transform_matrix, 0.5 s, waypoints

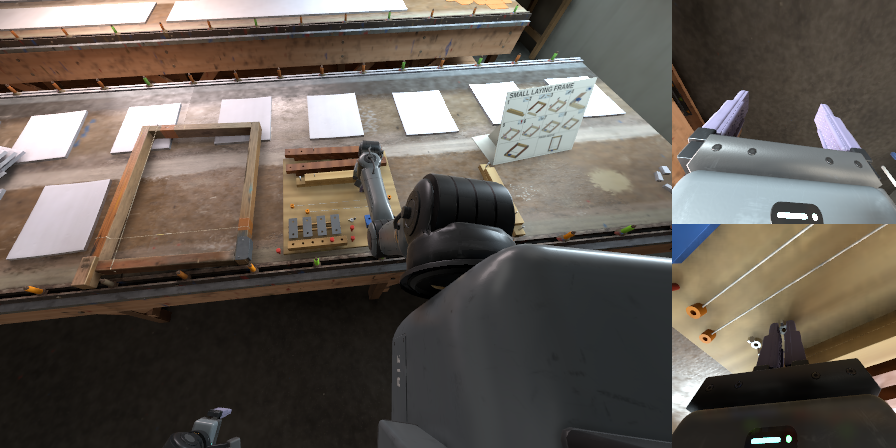R 130 -727 812, 0 0 -100, 99 -12 0, 10. L 463 128 783, 0 0 -100, 0 100 0, 94. Base. Head -83 60. Camera 168 -66 1654, 6 -49 -87, -99 -12 0
right matrix: 0.119 0.993 -0.001 0.130 0.993 -0.119 -0.001 -0.727 -0.001 0.000 -1.000 0.812; gripper: 0.010
left matrix: -1.000 0.000 0.000 0.463 0.000 1.000 0.000 0.128 0.000 0.000 -1.000 0.783; gripper: 0.094
base: 0.000 0.000 0.000
head: -1.451 1.052

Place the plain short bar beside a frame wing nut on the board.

right matrix: 0.141 0.990 -0.001 0.132 0.990 -0.141 -0.002 -0.727 -0.002 0.000 -1.000 0.828; gripper: 0.020
